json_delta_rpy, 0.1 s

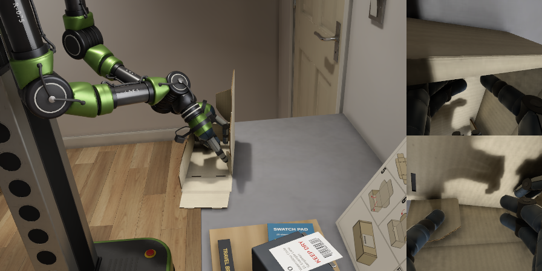R 466 -41 835, 39 27 -88, -32 94 14, 65, tips 0 -44 146, 12 38 147, -12 38 147. L 476 55 805, 48 -14 -87, 88 0 48, 13, tips 0 16 146, 12 -13 146, -12 -16 147. Base. Camera 454 -1041 1423, -3 88 -47, 100 -2 -9

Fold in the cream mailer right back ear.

{"right": {"position": {"x": -4.4, "y": -2.6, "z": 11.6}, "rotation": {"roll": 0.9, "pitch": 0.6, "yaw": -1.6}, "thumb": {"thumb_x": 0.0, "thumb_y": 2.0, "thumb_z": -0.1}}, "left": {"grip": 0.23}}
